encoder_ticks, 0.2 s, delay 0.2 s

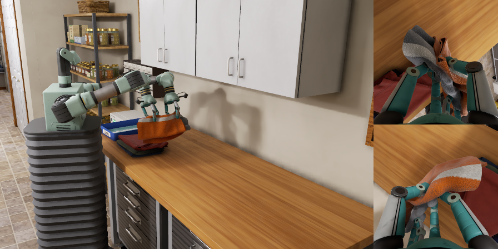R joints 112 -3 -103 86 -123 122 113, 492 13 225, 20 -36 -91, -29 86 -41, 21, tips 0 -22 145, -5 -1 143, -25 10 145. L joints 97 23 -86 72 -104 90 -48, 628 55 226, 14 -39 -91, 31 -85 42, 13, tips 0 28 147, 2 -5 145, -8 -4 143. Torso joints 480. Base. Camera 333 -1946 765, 17 95 -28, 98 -18 1
3328,2019,872,3029,653,3433,3330,21,0,-22,145,-5,-1,143,-25,10,145,3153,2315,1072,2866,864,3072,1503,13,0,28,147,2,-5,145,-8,-4,143,480,0,0,2048

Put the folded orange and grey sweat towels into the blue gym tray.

3328,2019,872,3029,653,3433,3329,5,0,-4,136,-23,-14,125,1,0,133,3153,2315,1072,2866,864,3072,1505,10,0,4,136,-20,12,126,11,7,129,480,-49,114,2055
